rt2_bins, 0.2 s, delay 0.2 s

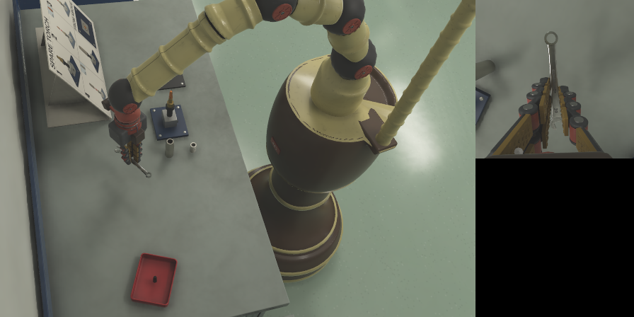R 686 -34 100, -2 0 -100, 92 39 -2, 11. Base. Camera 932 759 1432, -33 -43 -84, -90 42 14

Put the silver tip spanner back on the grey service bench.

0 166 143 115 127 127 175 255 128 128 128
